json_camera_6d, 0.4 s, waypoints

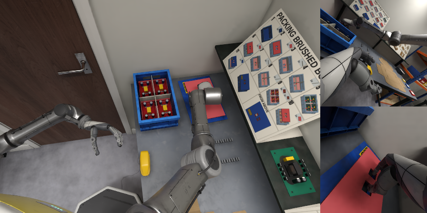R 245 -55 1096, 25 39 89, -22 -87 44, 21, tips 14 25 134, 16 77 136, 7 47 80, -11 44 71. L -222 175 832, 37 90 -25, -92 33 -19, 81, tips 11 -3 134, 25 -99 136, 6 -100 136, -11 -100 132. Base. Camera 1766, 0 -48 -88
{"right": {"position": [0.245, -0.055, 1.096], "rotation": [-0.942, 0.307, 0.135, -0.220, -0.869, 0.443], "gripper": 0.021, "thumb": [0.014, 0.025, 0.134], "index": [0.016, 0.077, 0.136], "middle": [0.007, 0.047, 0.080], "ring": [-0.011, 0.044, 0.071]}, "left": {"position": [-0.222, 0.175, 0.832], "rotation": [0.086, -0.299, -0.950, -0.925, 0.331, -0.188], "gripper": 0.081, "thumb": [0.011, -0.003, 0.134], "index": [0.025, -0.099, 0.136], "middle": [0.006, -0.100, 0.136], "ring": [-0.011, -0.100, 0.132]}, "base": [0.000, 0.000, 0.000]}

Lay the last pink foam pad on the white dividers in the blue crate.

{"right": {"position": [0.245, -0.051, 1.103], "rotation": [-0.944, 0.307, 0.123, -0.223, -0.866, 0.447], "gripper": 0.009, "thumb": [0.016, 0.032, 0.134], "index": [0.017, 0.066, 0.136], "middle": [0.006, 0.047, 0.080], "ring": [-0.011, 0.044, 0.070]}, "left": {"position": [-0.223, 0.175, 0.831], "rotation": [0.079, -0.311, -0.947, -0.923, 0.336, -0.188], "gripper": 0.081, "thumb": [0.011, -0.003, 0.134], "index": [0.025, -0.100, 0.136], "middle": [0.006, -0.100, 0.136], "ring": [-0.011, -0.100, 0.132]}, "base": [0.000, 0.000, 0.001]}
